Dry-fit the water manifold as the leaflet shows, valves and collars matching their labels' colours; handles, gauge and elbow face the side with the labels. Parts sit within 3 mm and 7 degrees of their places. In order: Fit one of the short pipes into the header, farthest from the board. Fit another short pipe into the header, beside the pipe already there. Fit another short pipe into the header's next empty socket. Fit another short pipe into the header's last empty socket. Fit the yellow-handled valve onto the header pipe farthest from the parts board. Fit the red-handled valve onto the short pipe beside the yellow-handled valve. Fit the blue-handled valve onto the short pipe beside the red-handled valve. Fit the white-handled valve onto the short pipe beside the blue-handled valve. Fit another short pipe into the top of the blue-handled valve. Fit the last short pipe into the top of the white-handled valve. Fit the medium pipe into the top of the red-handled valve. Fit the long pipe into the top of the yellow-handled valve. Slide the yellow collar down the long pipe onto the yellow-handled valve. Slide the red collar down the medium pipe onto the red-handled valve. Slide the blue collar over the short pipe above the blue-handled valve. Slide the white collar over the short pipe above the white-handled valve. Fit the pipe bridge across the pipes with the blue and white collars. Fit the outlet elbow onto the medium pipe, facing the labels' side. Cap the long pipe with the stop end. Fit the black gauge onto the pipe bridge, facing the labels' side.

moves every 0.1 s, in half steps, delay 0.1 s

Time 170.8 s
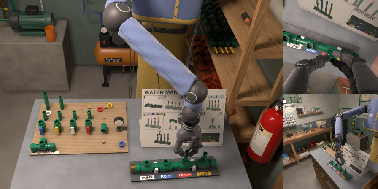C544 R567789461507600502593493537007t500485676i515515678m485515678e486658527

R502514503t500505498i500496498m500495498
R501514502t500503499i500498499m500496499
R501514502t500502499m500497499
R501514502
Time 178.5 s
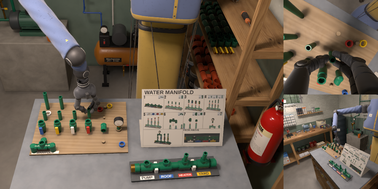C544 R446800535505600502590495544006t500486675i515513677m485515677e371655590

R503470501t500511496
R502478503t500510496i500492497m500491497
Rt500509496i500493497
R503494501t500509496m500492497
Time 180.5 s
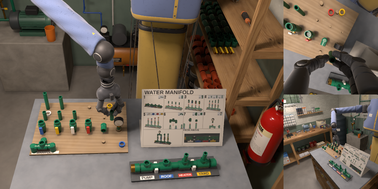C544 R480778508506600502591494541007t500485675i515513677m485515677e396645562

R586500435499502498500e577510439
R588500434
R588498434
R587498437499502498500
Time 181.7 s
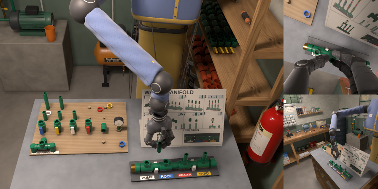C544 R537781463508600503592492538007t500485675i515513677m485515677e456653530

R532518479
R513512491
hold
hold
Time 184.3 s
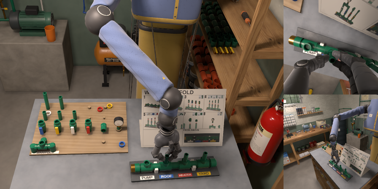C544 R544794458507600501593493537007t500485675i515513677m485515677e468663529

R502486503t500497500i500503500m500503500
R502478503t500496500i500504500m500504500e504484499
R501464504t500488500i500515500m500513500e502480496
R496454505t500489501i500513501m500511501e489478502
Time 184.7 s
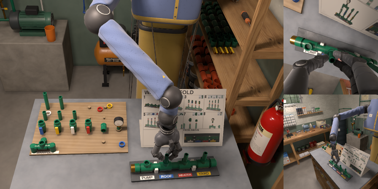C544 R544792459507600501593493537014t500481676i515516677m485519677e468661529

R478454517t500491501e467474505
R458462531
R438474544
R420482553502498499500t500499500
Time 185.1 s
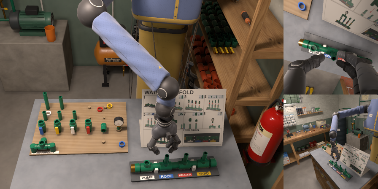C544 R539783462507600501593493537036t500470676i515529678m485529678e459654530

R413490561
R412496559501498502500e411490533
R415502560e419492533
R415504560e418498536
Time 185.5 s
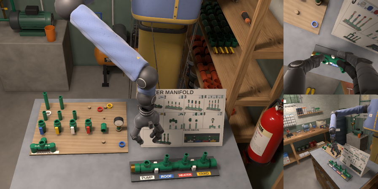C544 R520781474507600501592493538037t500470677i515529678m485529678e437651536

R413506561503498501500e417502541
R410506560e417498546
R411508562501498502500
R410506560501498502500
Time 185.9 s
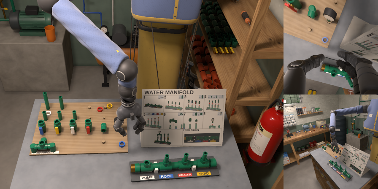C544 R500783487507600501592493539037t500469677i515529678m485529678e417650546

R412506559
R415506560503498501500e428498558
R413506561e431498558
R415506560501498502500e433500562
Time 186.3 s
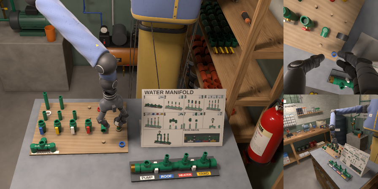C544 R479785500506600502591494540037t500469677i515529678m485529678e399649559

R410508563
R409502559
R413508561501498502500e440500569
R415508560e444496571
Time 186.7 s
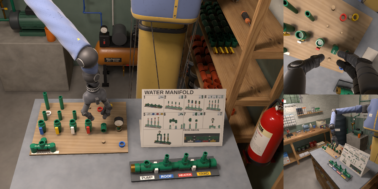C544 R459787512506600502591494541037t500469677i515529678m485529678e383649574

R414508558501498502500e447500572
R415512560e449504575
R421516555e456506571
R428518551e463508563
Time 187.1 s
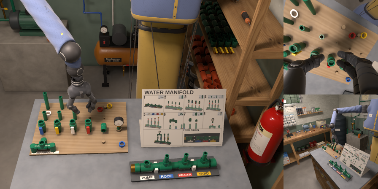C544 R439790525505600502590494543037t500469677i515529678m485529678e371648591

R449520535500498500500
R471520522
R488510511
hold
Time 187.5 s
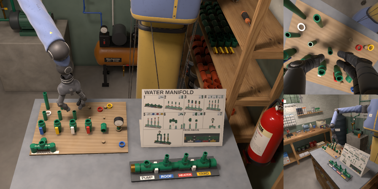C544 R427794533506600502590494543037t500469677i515529678m485529678e364650601

hold
hold
hold
R502508503t500504500i500496500m500496500
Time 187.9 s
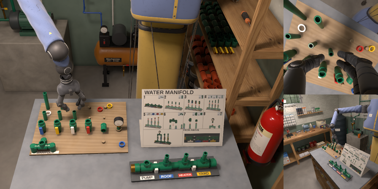C544 R426795533505600502590494543037t500469677i515529678m485529678e364650602

R502520503t500505500i500495500m500495500
R501528502i500495500m500495500
R501528502t500503499i500498499m500498499
R502526503498500501500t500511497i500492498m500492498
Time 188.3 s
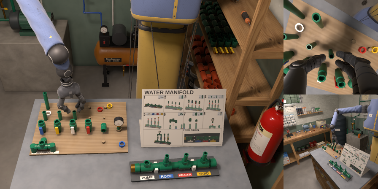C544 R426800533505600503590494543028t500474676i515525678m485525678e365652601

R502522503t500503499i500497499m500497499
R502516503t500508498i500493499m500493499
R501508502t500495502i500502501m500502501e504502492
R503502501
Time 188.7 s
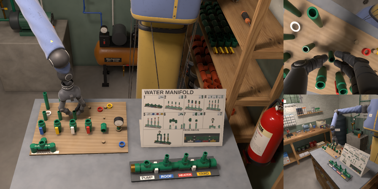C544 R426805534505600502590495543016t500481675i515519677m485519677e366655599

hold
hold
R501496502
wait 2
Rt500505500i500496500m500496500
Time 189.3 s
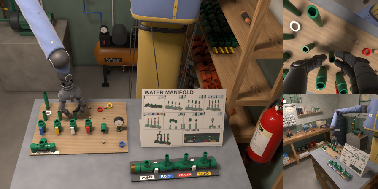C544 R426806533505600502590495543024t500476677i515522678m485522678e366654599

hold
Rt500505500
Rt500505500i500496500m500496500
Rt500501500i500499500m500499500
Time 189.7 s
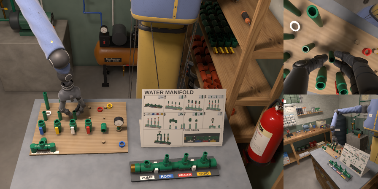C544 R426806533505600502590495543015t500481677i515518678m485519678e366654599

Rt500507498i500495499m500495499
Rt500514494i500489496m500489496
Rt500518492i500487495m500487495
R502494503t500514494
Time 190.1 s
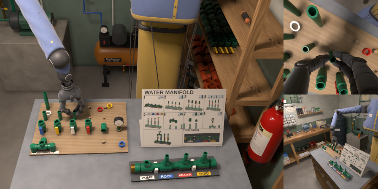C544 R426806533505600502590495543007t500486675i515515677m485515677e366654599

R502486503t500512495i500490497
R503478501i500491497m500490497
R503470501t500511496
R503464501t500510496i500492497m500491497
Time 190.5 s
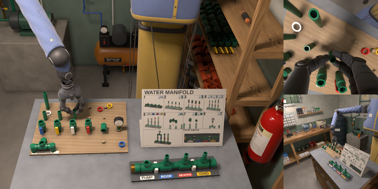C544 R426803534505600502590495543006t500486675i515514677m485515677e365654600

R501462502t500509496m500492497
R502466503t500508497i500494498
R504474502t500507497m500494498
R503482501i500495498
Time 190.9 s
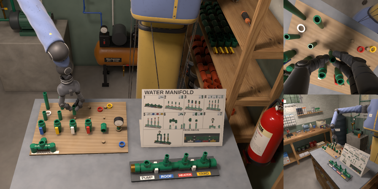C544 R427796534505600502590495543007t500485676i515514677m485515677e364651602

Rt500506497m500495498
Ri500496498
Rt500506498
Rt500507498
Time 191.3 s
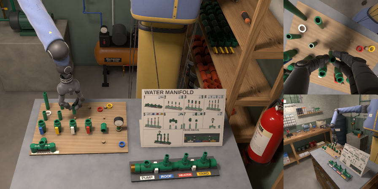C544 R426794533505600502590495543007t500485676i515515677m485515677e364650603

R504486502t500509497i500494498m500493498
R506470498
R513456491t500508496e501480494
R527446482t500507497i500495498m500494497
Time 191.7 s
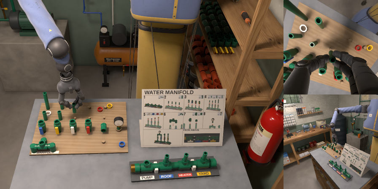C544 R427790533505600502590495543007t500486676i515515677m485515678e363649603

R544446468t500506498i500495499m500494498
R558454454502502499500t500505498m500495498
R572464442t500506498m500494498
R579476438i500496498m500495498e550492421
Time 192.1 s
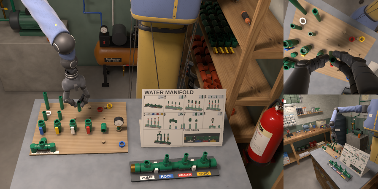C544 R437780524506600502590494542007t500485676i515515678m485515677e367644596

R581484434500502500500t500505498e556494419
R585488433m500496498e559500419
R584494434500502500500t500504498i500497499e563508422
R584494432499502498500t500505498e567504424
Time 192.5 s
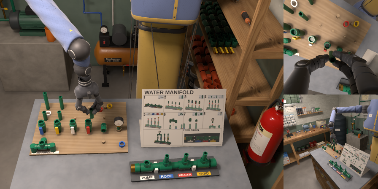C544 R455777509506600502591494542007t500485676i515515677m485515677e380643578

R584502434499502498500t500506498i500496499m500495499
R584496432499502498500t500508497i500495498m500494498
R585500433499502498500i500494498
R585498433m500493498e576512437
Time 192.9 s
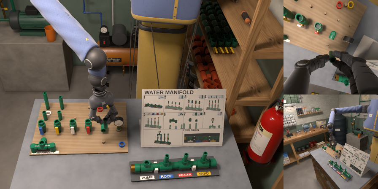C544 R474778494507600503591493540007t500485676i515515677m485515677e396644562

R585498433497502499500t500507497e579506438
R584496432t500506498i500495499m500494498
R582498433499502498500
R584500434t500505498i500496499m500495498
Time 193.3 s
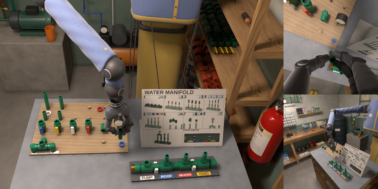C544 R492778479507600503592492539007t500485676i515515677m485515678e414646548

R584502434497502499500t500505498m500496498
R585502433497502499500t500504499i500497499m500497499e597516454
R580506437497502499500t500503499i500498499e598516459
R574510441
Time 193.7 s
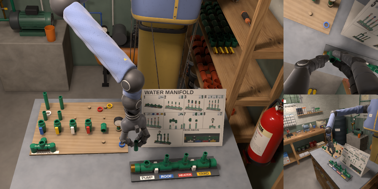C544 R511780464508600503592491538008t500485676i515515678m485515677e434649537

R560514453m500497499
R539518472t500503499i500498499
R522512486
R507504496
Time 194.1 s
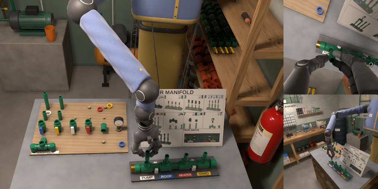C544 R522783454508600502592491537008t500484676i515515678m485515678e451653532

hold
R502498503
hold
hold
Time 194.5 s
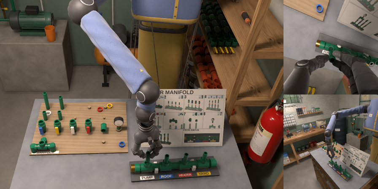C544 R522784454508600502592492537008t500484676i515515677m485515678e452654531

R503502508499500503500
R502508513499500506500
R502514513
R501516509499502503500
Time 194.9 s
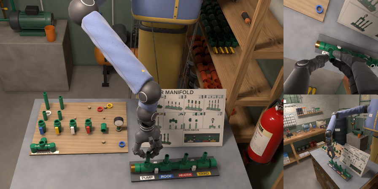C544 R522786455506600501592494538008t500484676i515515677m485515678e453655531

R501516504499502503500
R502514503
R501514502
R501514502
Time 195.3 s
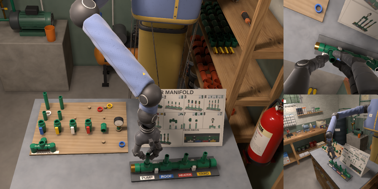C544 R522790456505600501593495537008t500484676i515515677m485515678e454657531

R502514503
R502514503
R502514503
R502512503
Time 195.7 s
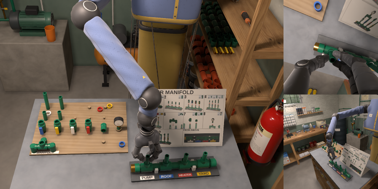C544 R522793456505600501593495537008t500484676i515515677m485515678e455660531

hold
hold
Rm500498500
Rt500501500i500499500m500499500
R501498502t500499500i500501500m500501500
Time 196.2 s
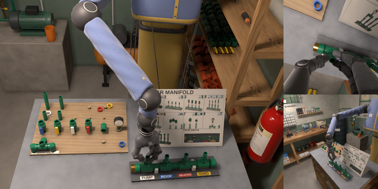C544 R522794456505600501593495537008t500484676i515515677m485515677e455661531

R501496502t500498500i500502500m500502500
R504488502t500497500i500504500m500504500
R502478503t500495500i500505500m500505500
R499462503t500487500i500514500m500514500e501476497
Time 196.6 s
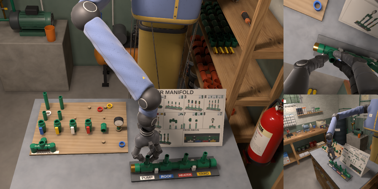C544 R522793456505600501593495537013t500482677i515517677m485518678e455660531

R494454506t500483500i500517501m500517501
R478454514m500513501
R456460525m500507500
R434470537
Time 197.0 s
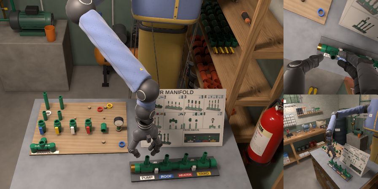C544 R518784458505600500593495537045t500465677i515533678m485533678e450654532

R419480545502502499500
R410488549502504499500
R408494550e418490536
R406498551503504501500
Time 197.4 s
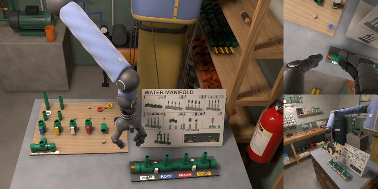C544 R499781467505600500594495535048t500464677i515535678m485535678e430650539

R408500550
R408504550502504499500
R408504550e425498550
R406504551500502500500
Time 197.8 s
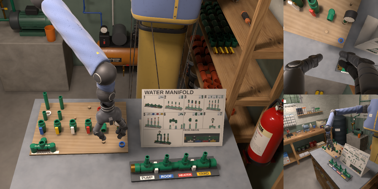C544 R478782478506600501594494532048t500464677i515535678m485535678e411648550

R405502549501504502500
R406504551503504501500
R408504550502504499500e437498557
R406504551
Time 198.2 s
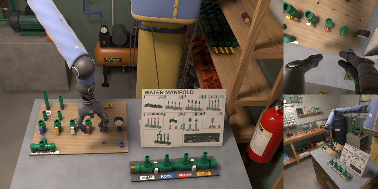C544 R457783488506600501595494530048t500464677i515535678m485535678e395647563

R409502551500502500500
R408504552501504502500
R406506551503504501500
R405508549
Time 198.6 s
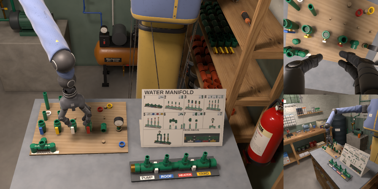C544 R436785499506600501596494528048t500464677i515535678m485535678e380647577

R410508549500504500500e456498561
R416512547
R426514540
R447516528
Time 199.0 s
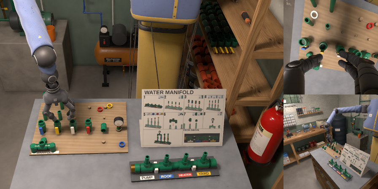C544 R416788509507600502596493526048t500464677i515535678m485535678e370647592

R469518518
R488510511
R498502504
hold
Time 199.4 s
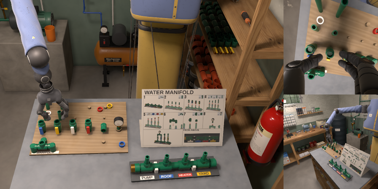C544 R409791512507600502596493526048t500464677i515535678m485535678e367649597

hold
hold
hold
R503506501500504500500t500505500i500495500m500495500
R503518501
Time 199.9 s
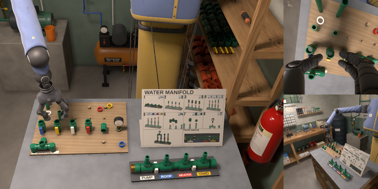C544 R409791512507600502597493525048t500464677i515535678m485535678e367649597

R503524501500504500500t500505500i500495500
R500524500500504500500e508510487
R501524502t500509498i500493499m500494499
R502520503t500503499i500498499m500498499
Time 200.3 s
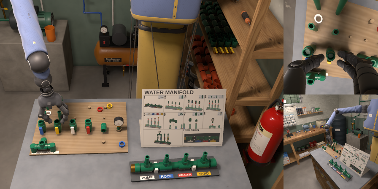C544 R409798512507600502597493522037t500469677i515529678m485530678e368651595

R504514502t500499500i500501500m500499500
R503506501t500496501i500502501
hold
R501498502
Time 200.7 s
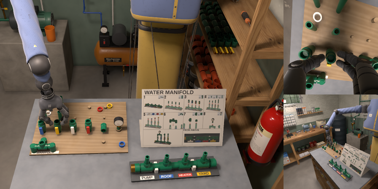C544 R409801512507600502597493522035t500470676i515528678m485528678e369653594

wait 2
Rt500504500i500495499m500497500
Rt500505500i500494499m500496500
Rt500505500
Rt500505500i500495500m500496500
